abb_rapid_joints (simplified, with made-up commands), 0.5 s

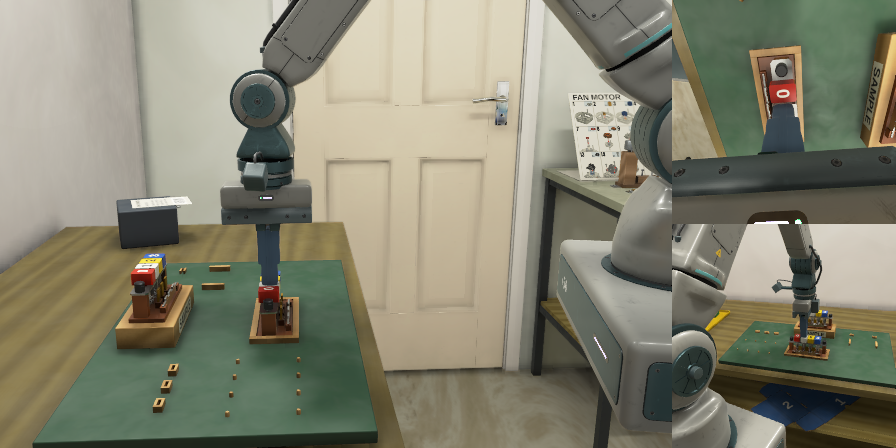R joints 3 35 5 107 -5 38 -97, 554 8 85, 0 0 -100, 98 21 0, 0. Torso joints 521. Base. Camera 347 778 354, 15 -96 -25, -99 -15 0
MoveAbsJ [2.8,35.0,4.9,107.1,-4.6,38.3,-97.3], v10, fine, tool0;
g_MoveTo 0.0;
Set_torso [521.0];
Set_base [0.0,0.0,0.0];

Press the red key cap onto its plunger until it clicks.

MoveAbsJ [0.6,36.1,5.0,107.9,-4.9,36.5,-94.6], v50, fine, tool0;
